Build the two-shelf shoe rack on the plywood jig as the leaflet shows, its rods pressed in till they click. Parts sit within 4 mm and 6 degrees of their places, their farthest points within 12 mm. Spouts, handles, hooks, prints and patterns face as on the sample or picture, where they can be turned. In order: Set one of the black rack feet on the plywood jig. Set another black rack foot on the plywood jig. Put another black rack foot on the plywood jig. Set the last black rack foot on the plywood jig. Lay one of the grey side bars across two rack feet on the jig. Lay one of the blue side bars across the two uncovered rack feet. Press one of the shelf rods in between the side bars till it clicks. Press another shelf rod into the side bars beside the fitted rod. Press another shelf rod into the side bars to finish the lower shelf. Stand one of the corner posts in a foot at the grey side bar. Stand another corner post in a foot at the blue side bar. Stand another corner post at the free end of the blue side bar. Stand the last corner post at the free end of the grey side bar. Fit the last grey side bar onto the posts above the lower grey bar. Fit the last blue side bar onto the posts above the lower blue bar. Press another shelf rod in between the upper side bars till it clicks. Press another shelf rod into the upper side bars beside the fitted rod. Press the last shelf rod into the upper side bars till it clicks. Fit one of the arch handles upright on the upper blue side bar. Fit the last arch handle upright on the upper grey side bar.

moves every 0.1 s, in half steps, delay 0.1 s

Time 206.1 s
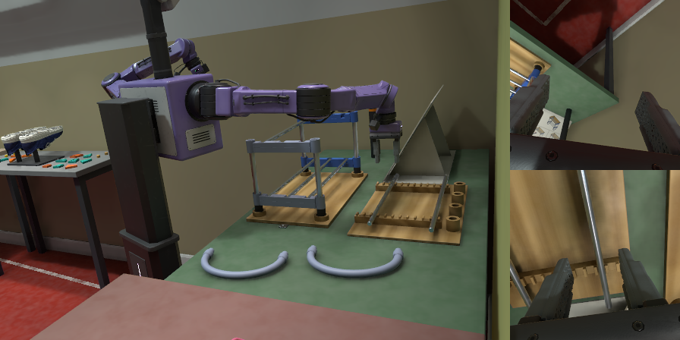C515 R598603604500600500410500544051e536538548 L447543734538592506486500599094e347521729

R491514481500500500488
R481528462
R472544445
R469552438
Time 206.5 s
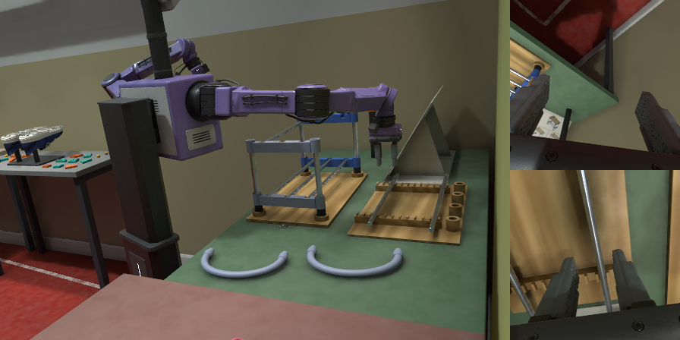C515 R596606601500600500410501544039e535538546 L447543734538592506486500599094e347521729

R472560443
R476566452
R485574471
R492578485
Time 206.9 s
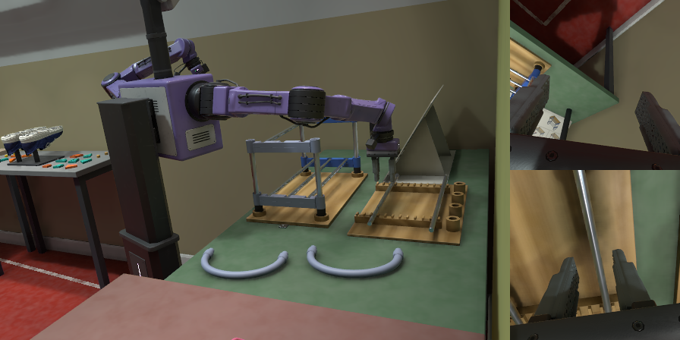C515 R592616591501600500410501545039e531538539 L447543734538592506486500599094e347521729

R497574495
R499568498
R500554500
R500540500
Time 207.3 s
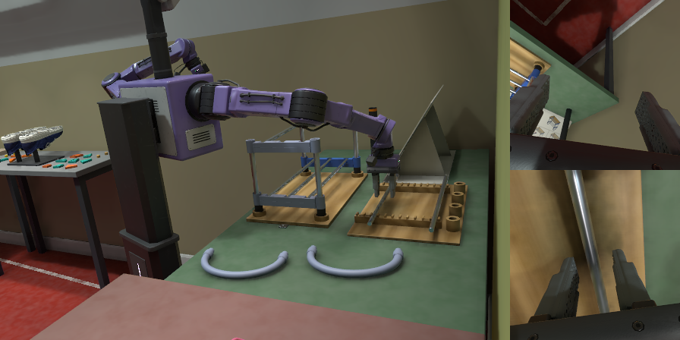C515 R591628590500600500410500544039e531541540 L447543734538592506486500599094e347521729

R500522500
R500510500
hold
hold
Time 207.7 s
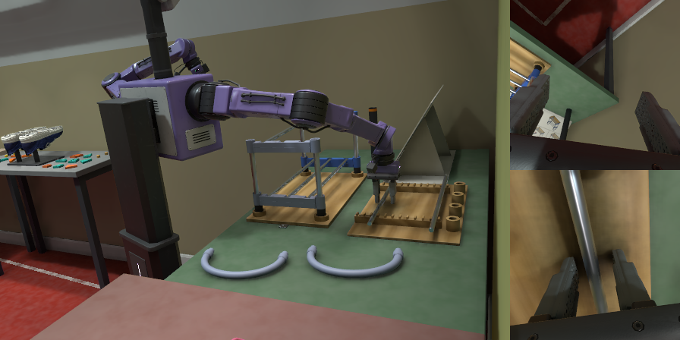C515 R591632590500600500410500544039e532542542 L447543734538592506486500599094e347521729

R500500500500500500462
hold
hold
hold
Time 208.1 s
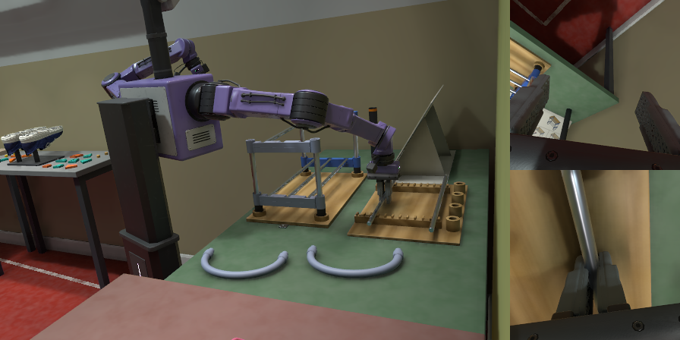C515 R591632590500600500410500544012e532542542 L447543734538592506486500599094e347521729

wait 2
R500472500
R499444502
R497408503
R493386504
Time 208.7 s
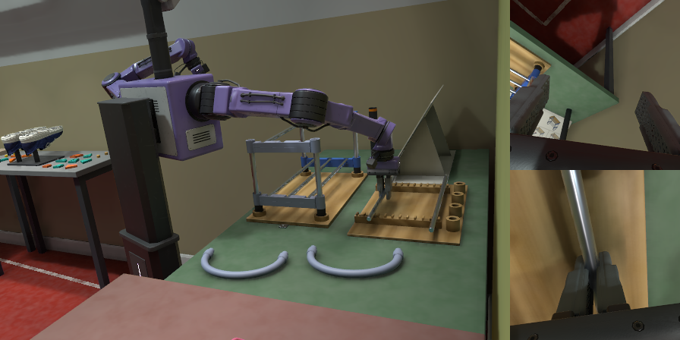C515 R591625590500600500410501545012e531540539 L448543734538592506486500599094e347521729

R486372506
R480368511
R471370517
R462372525
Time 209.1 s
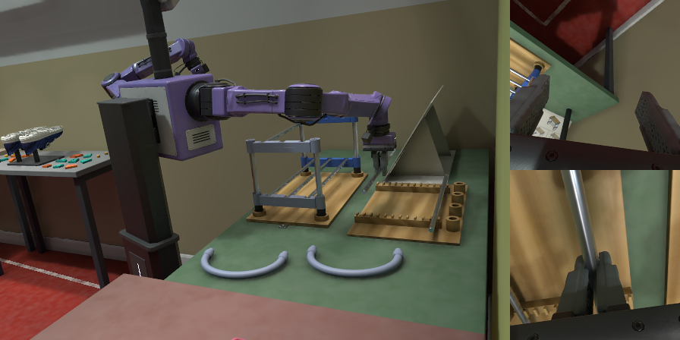C515 R589606592501600500410501545012e529536535 L447543734538592506486500599094e347521729

R454376533
R444382537
R436388545
R429396549
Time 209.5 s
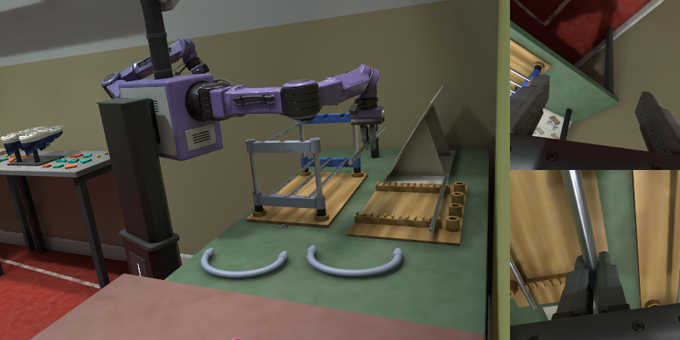C515 R581586597501600500411501545012e527534533 L447543734538592506486500599094e347521729

R422404557
R418414565e516492519
R412428573499500502500e525494530
R409444581e527494538
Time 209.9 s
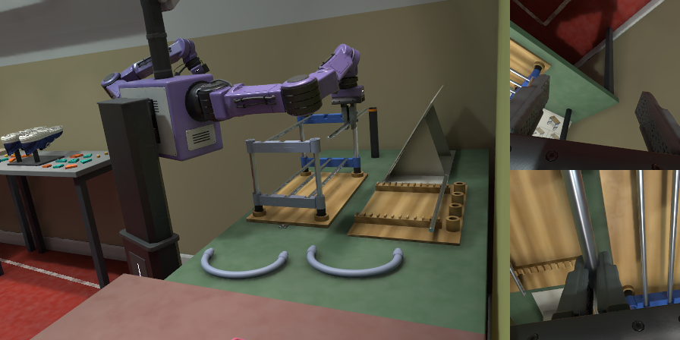C515 R568570607501600500411501545012e527532534 L447543734538592506486500599094e347521729

R404468586e529492545
R403490590e531494552
R402512587
R403526581
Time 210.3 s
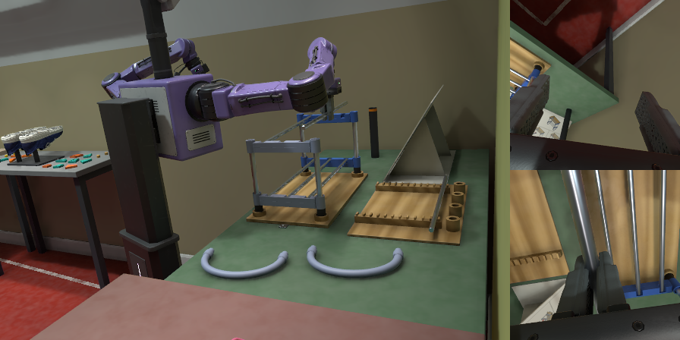C515 R550565623501600499411501545012e533530543 L447543734538592506486500599094e347521729

R415530568502500501500
R432526552
R458518532
R477510515
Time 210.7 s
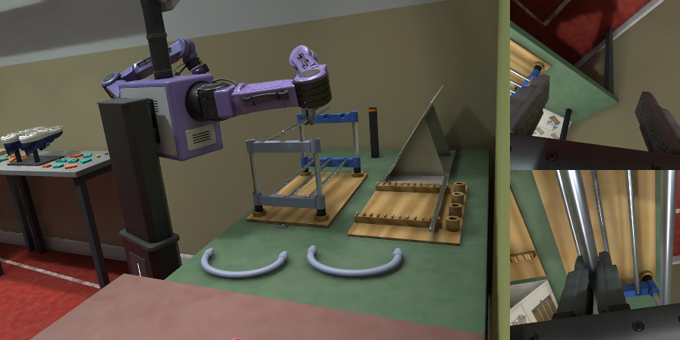C515 R539569632501600500411501545012e536530549 L447543734538592506486500599094e347521729

hold
hold
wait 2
R500512500
R500524500499500502500
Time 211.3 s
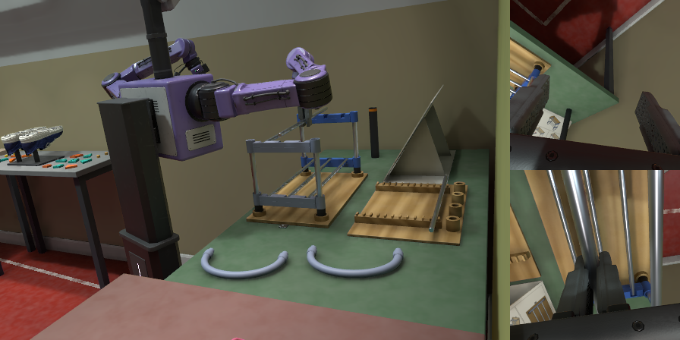C515 R537570633500600500411500545012e537530550 L447543734538592506486500599094e347521729

R500532500
R500530500
R501528498
R501528498
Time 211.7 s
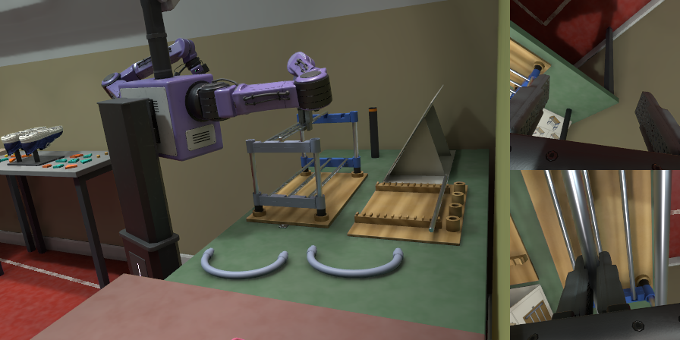C515 R537575633499600500411500545012e537532550 L447543734538592506486500599094e347521729

R501528498e499514496
R500528500e501514496
R502526501e501512498
R502532499e497510497
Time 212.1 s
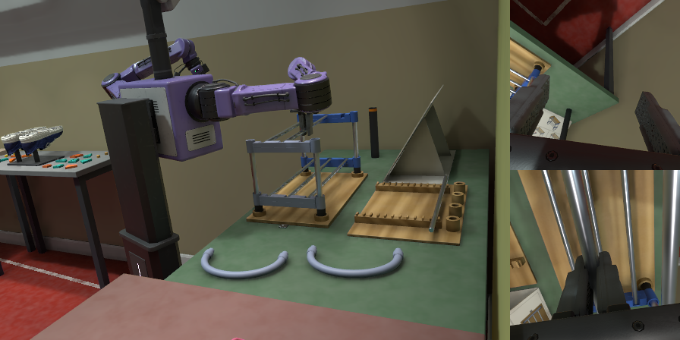C515 R537578633500600500411500545012e537533550 L447543734538592506486500599094e347521729

R504536499e497514497
R504540499
hold
hold
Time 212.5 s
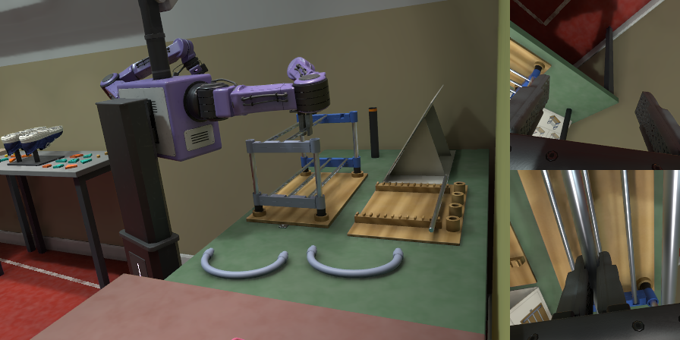C515 R537578633500600501411500545012e537534550 L446543734539592506486500599094e347521729

hold
R502520499499500502500
R502502501
R500500500
R500498500500500500517
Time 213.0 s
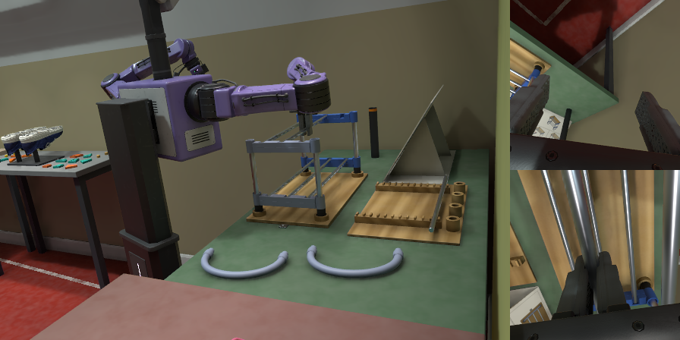C515 R537578633500600501411500545012e537534549 L447543734539592506486500599094e347521729

hold
hold
hold
R500496500
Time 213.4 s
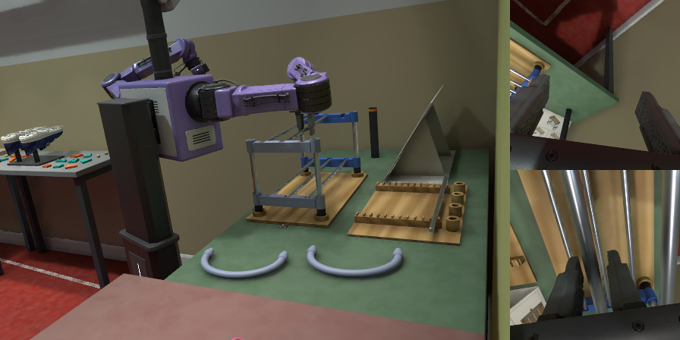C515 R537578633501600501411500545029e536533549 L447543734538592506486500599094e347521729

R502476501
R504452499
R514442495499500498500
R530448489496500493522
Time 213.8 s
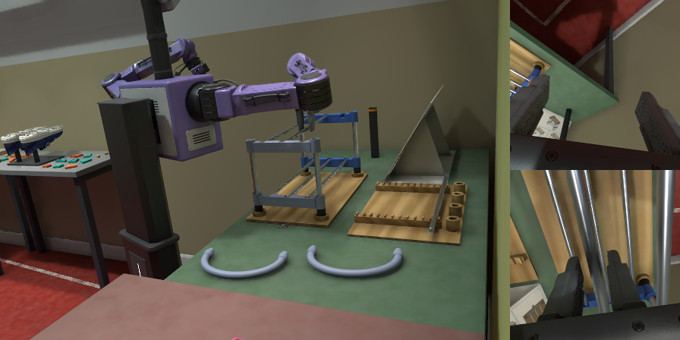C515 R537573633500600501411500545029e537532550 L447543734538592506486500599094e347521729

R560458479494500492500
R588466468494500492500
R611476458496500493500
R619486450496500493500e494508484
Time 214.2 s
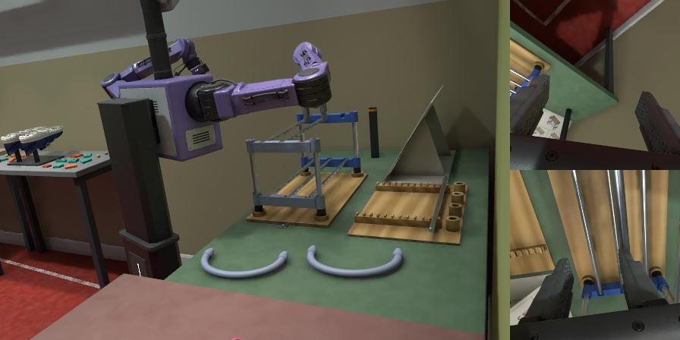C515 R550566629505600498411506545051e536529549 L447543734538592506486500599094e347521729

R621500444496500493500
R620514440496500493500
R618526439
R616538438498500493500
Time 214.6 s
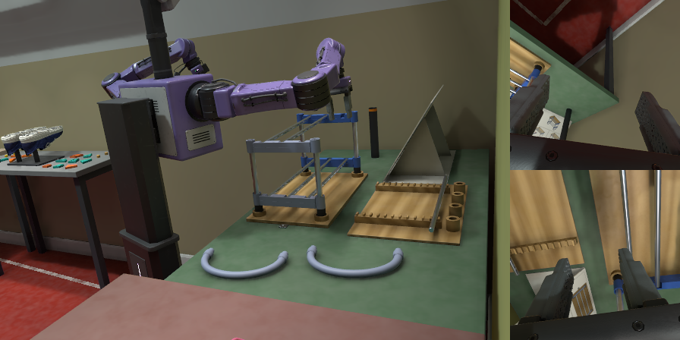C515 R570567619508600496411509544051e535531546 L447543734538592506486500599094e347521729

R614546438496500493500
R612554437496500493500
R608560440496500491500
R605566442496500491500e503522505 Le498500499
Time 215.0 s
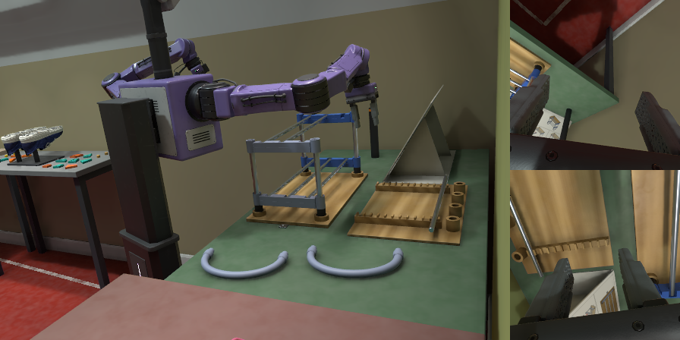C515 R589575609511599494411513544051e534533545 L447543734538592506486500599094e347521729

R603570443497500489500e504526509
R602574445495500488500
R602578447495500488500
R601580449495500488500
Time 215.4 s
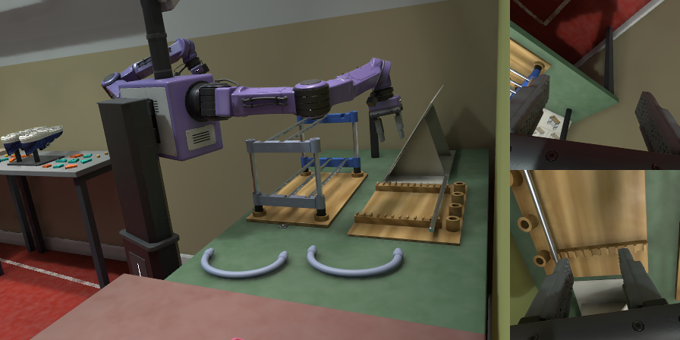C515 R606587599516598491412518544051e536537548 L447543734538592506486500599094e347521728

R599580450495500486500
R596578454494498484500
R583568461492498483500
R566554470492498483500
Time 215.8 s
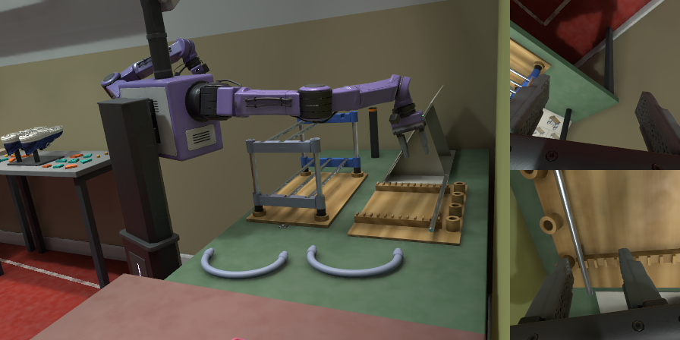C515 R622600591523597488414526543051e538540554 L447543734538592506486500599094e347521728

R542534482494500486500
hold
hold
hold
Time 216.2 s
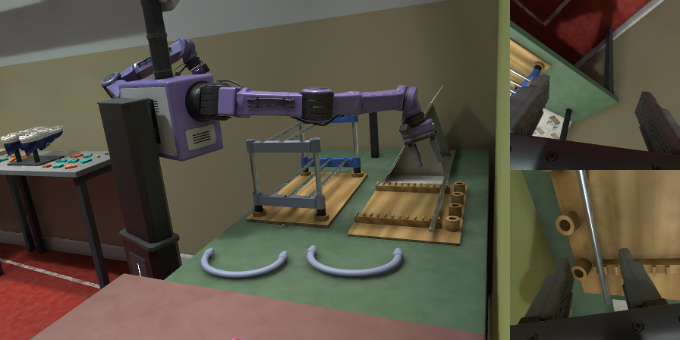C515 R627604589528595486415532543051e539542557 L447543734538592506486500599094e347521728

hold
hold
R494512478500500500488
R487524455
R482538431
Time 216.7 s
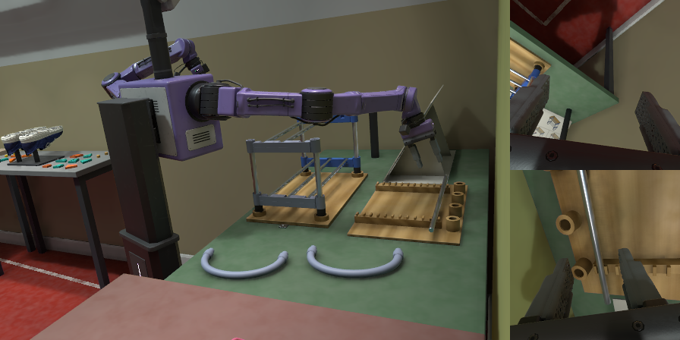C515 R627604589529595486415532542048e539542556 L447543734538592506486500599094e347521728

R480544422
R484552423
R489558433e480512466
R501566452500498500500
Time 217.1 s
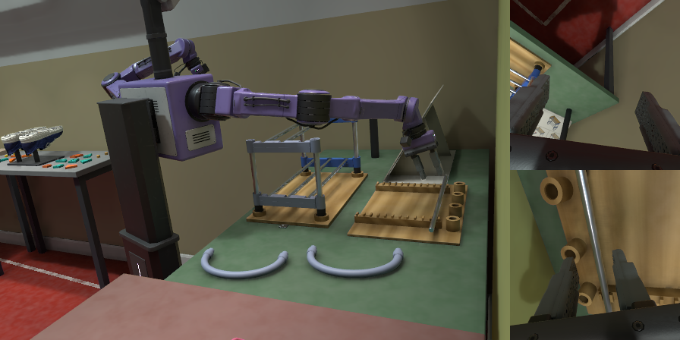C515 R624613575529595486415532543039e535543546 L447543734538592506486500599094e347521728

R513570468
R519570482
R520566489
R515554492
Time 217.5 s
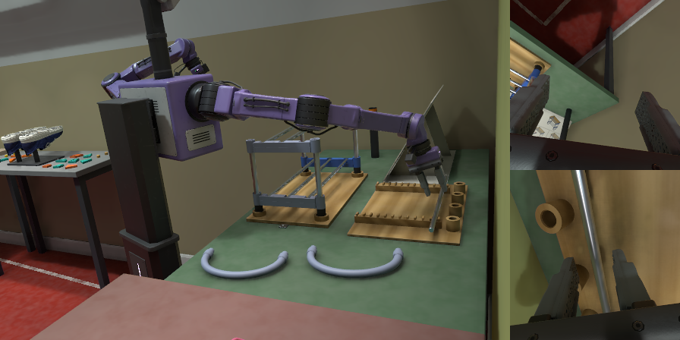C515 R626624570529595486415532542039e536547550 L447543734538592506486500599094e347521728

R512540495
R507524496
hold
R501504498
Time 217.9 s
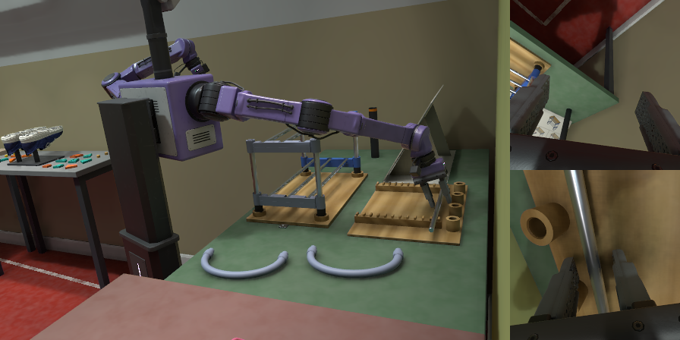C515 R628631569529595486415532542039e536550554 L447543734538592506486500599094e347521728

hold
R500500500500500500462
hold
hold
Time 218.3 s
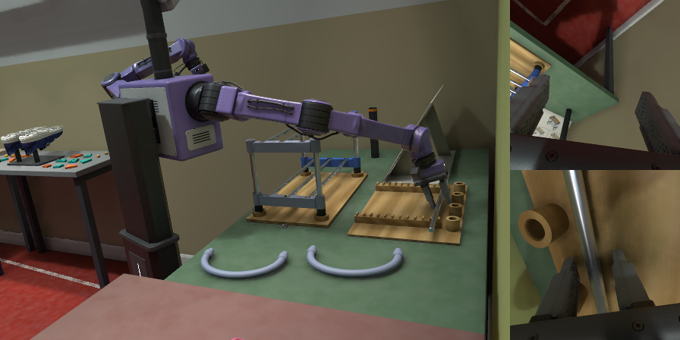C515 R628631569529595486415532542012e536550554 L447543734538592506486500599094e347521728

hold
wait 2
R498472501
R495446503
R478418504501500502500
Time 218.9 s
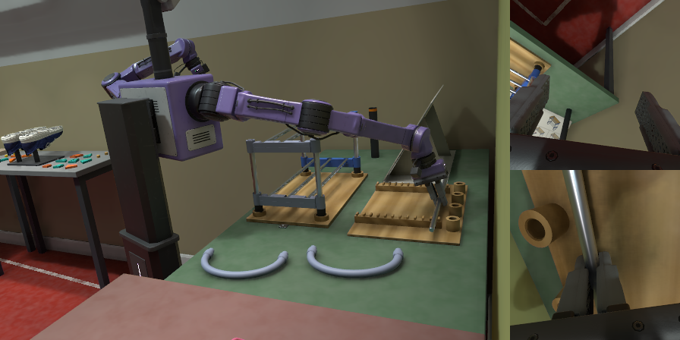C515 R628629569529595486415532542011e536548552 L447543734538592506486500599094e347521728

R458404511503500505500
R435400519504502507500
R416404527504502509500
R406410532503500511500
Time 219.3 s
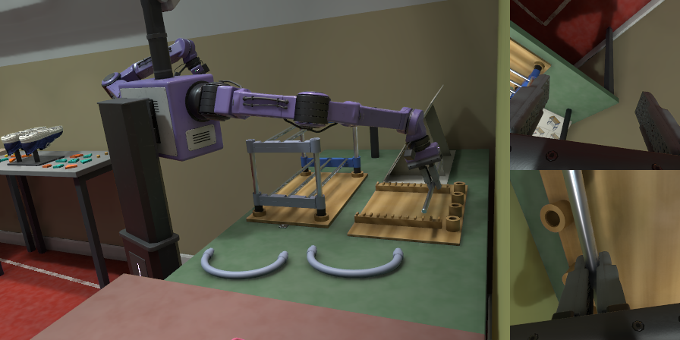C515 R623616570527595487415530542011e533542544 L447543734538592506486500599094e347521728

R401414537503500511500
R402414542505500512500
R402414546505500512500
R405412551505500512500
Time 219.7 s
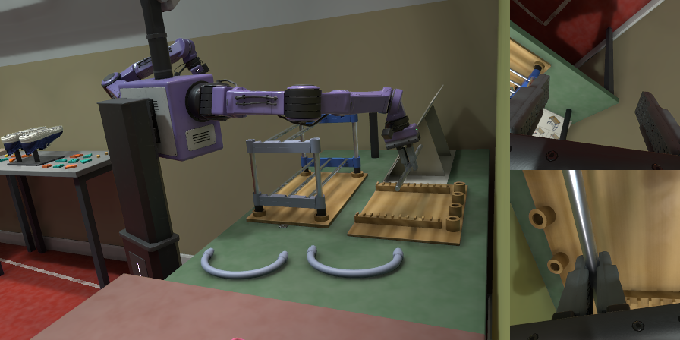C515 R607601576522597489413525543011e527536533 L447543734538592506486500599094e347521728

R408412556503500511500
R413412561503500511500
R416412564505500512500
R418414571505500512500
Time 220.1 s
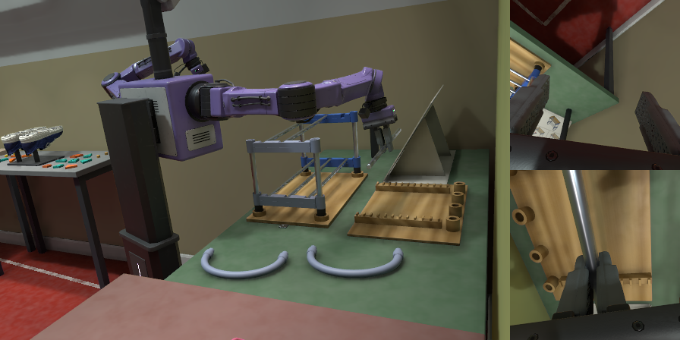C515 R590585587516598492412518544011e524533529 L447543734538592506486500599094e347521728

R419418575505500512500
R419426584505500512500
R418436589505500512500e531500539 Le500498500
R415452597506500510500e535502547
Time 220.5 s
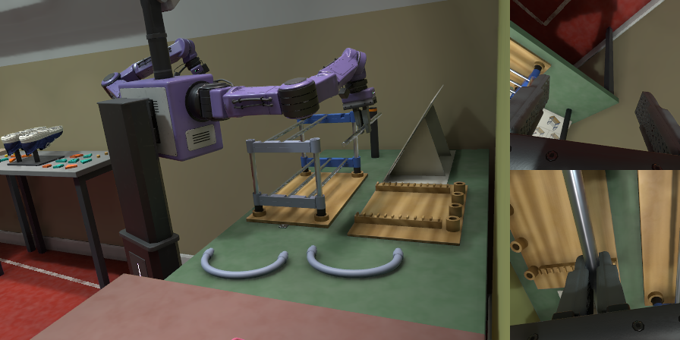C515 R578573597511599494411512545011e526533532 L447543734538592506486500599094e347521728

R412470600504500509500e536504551
R412490600504500507500e533504553
R413506597506500508500e530506550
R424518581506500510500
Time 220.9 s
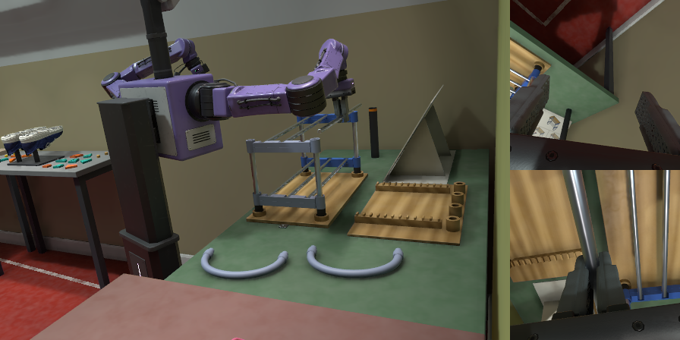C515 R564566614506600496411507545011e531533540 L447543734538592506486500599094e347520728

R438522562506500510500
R461516535504498507500
hold
R493504504
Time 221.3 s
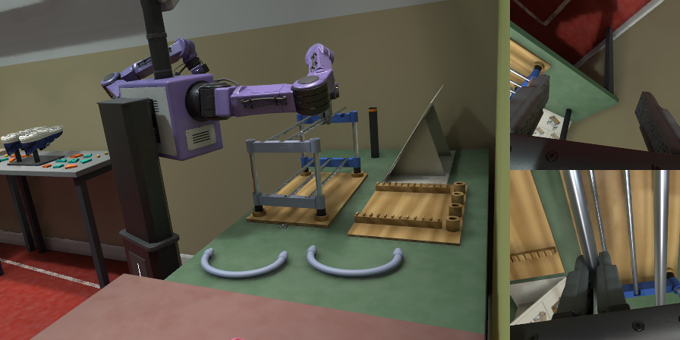C515 R552570626501600499411501545011e535534546 L447543734538592506486500599094e347520728

hold
hold
hold
R502512499501500502500
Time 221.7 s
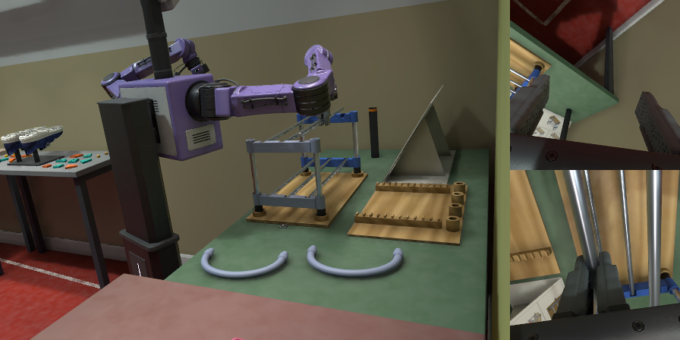C515 R552570626501600500410501544011e535534546 L447543734538592506486500599094e347520728

R503522497
R503530497
R501532498
R500530500
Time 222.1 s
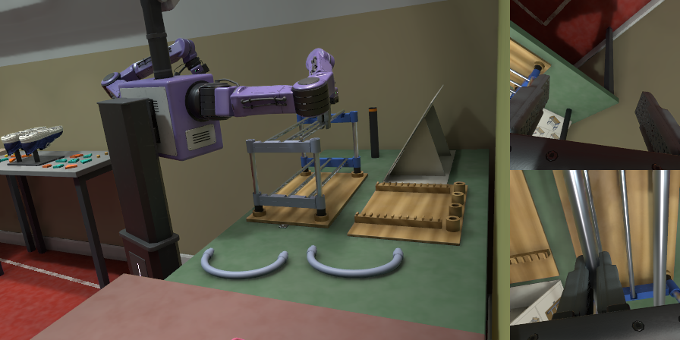C515 R552574625500600501410499545011e534535545 L447543734538592506486500599094e347520728

R500530500
R500528500
R500528500
R502532499
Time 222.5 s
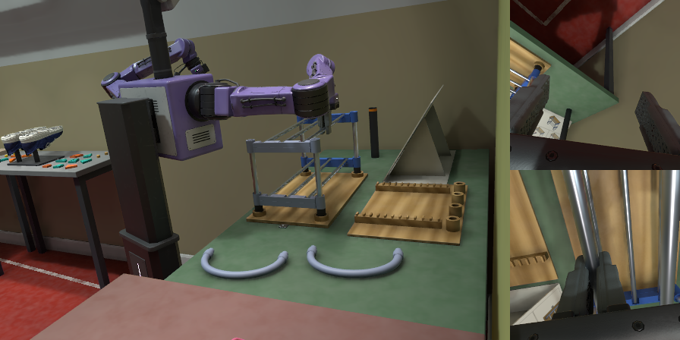C515 R552578625500600501410500544011e534536544 L447543734539592506486500599094e347520728

R502538499
R504544499
R507546498
R507546498
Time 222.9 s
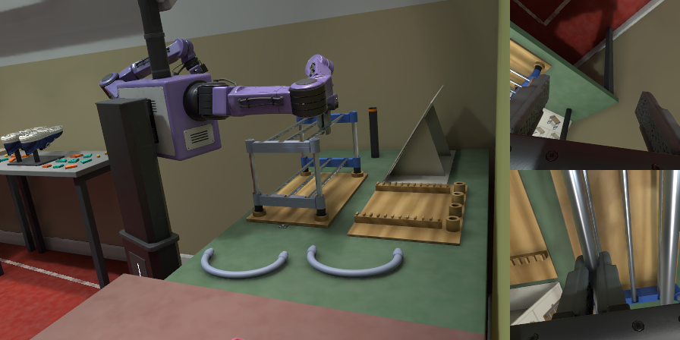C515 R552578626501600502410500544012e534536544 L446543734539592506486500599094e347520728

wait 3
R502522499498500501500
R500504500500500500500
R500500500
R500500500500500500517
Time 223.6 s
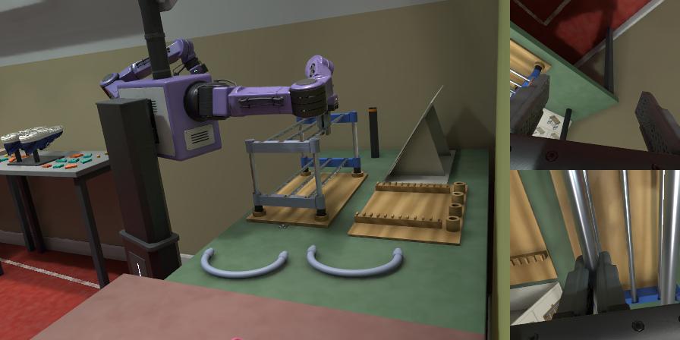C515 R552578626501600502410500545011e534536544 L447543734539592506486500599094e347520728

hold
hold
hold
R500494500
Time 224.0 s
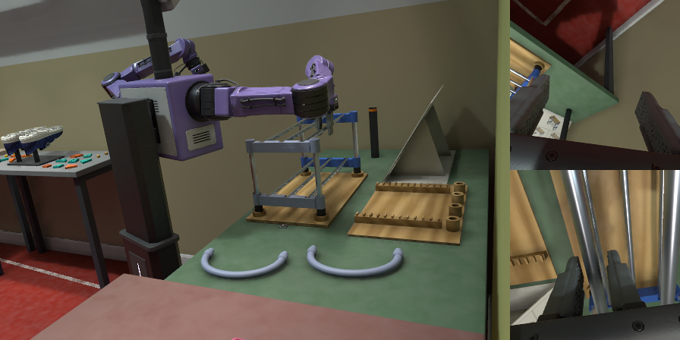C515 R552578626501600502410500545028e534536543 L447543734538592506486500599094e347520728

R502470501
R500438500502500501540e502490507
R498402501504498499540e506486510
R494382507509494496540
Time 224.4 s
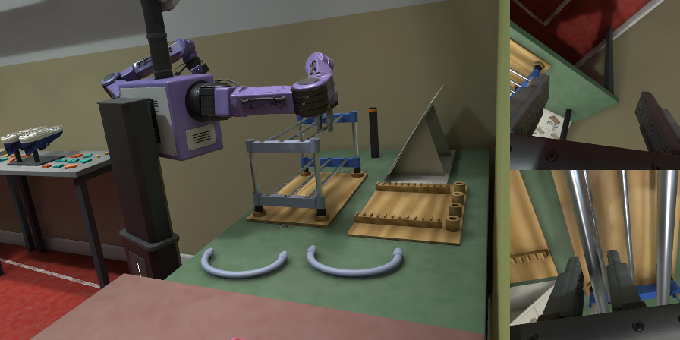C515 R552574626501600502410500545028e534535544 L447543734538592506486500599094e347520728

R488384515519488493535
R481398526526482488500
R465414528533478486500
R453424529537476485500
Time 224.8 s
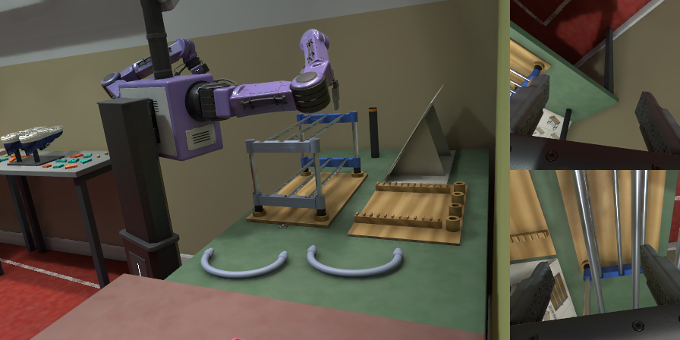C515 R550555628504599511408499539094e534531545 L447543734538592506486500599094e347520728

R443440526539476488500
R442456523534478491500
R456476517524484494500
hold
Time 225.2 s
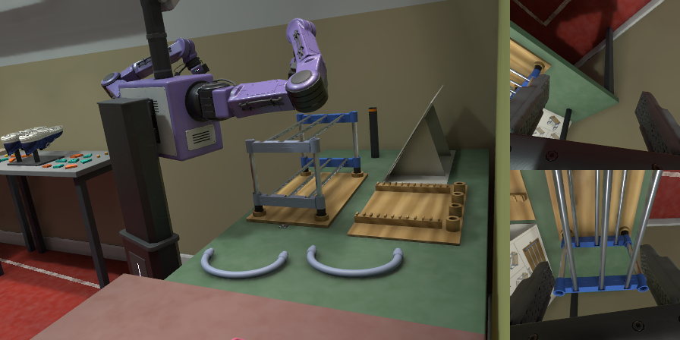C515 R541543633509593535403500525094e531530539 L447543734538592506486500599094e347520728

hold
hold
hold
hold
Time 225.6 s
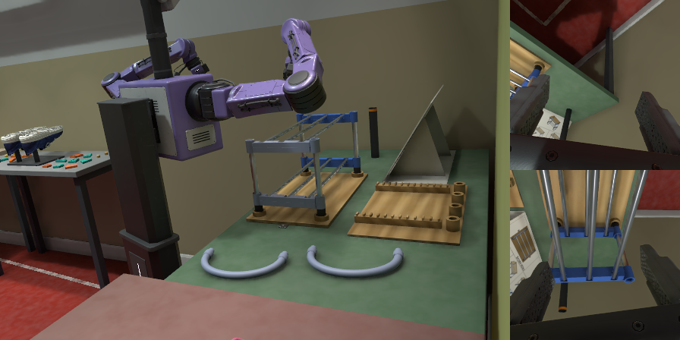C515 R539543634509592538403500523094e530530538 L447543734538592506486500599094e347520728

B498500497
B491500488
B481500474
R498498493 B471501460
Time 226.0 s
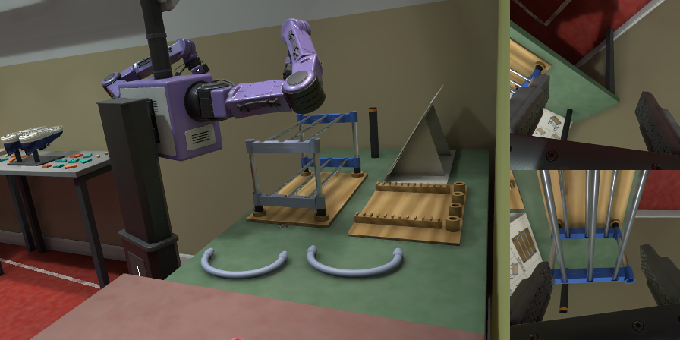C515 R539543632509592538403500524094e528530535 L448543733538592505487500599094e348520728

R495496488 L494494490 B462502447
R495496488 L496496491 B455503438
B450503433
B447503429
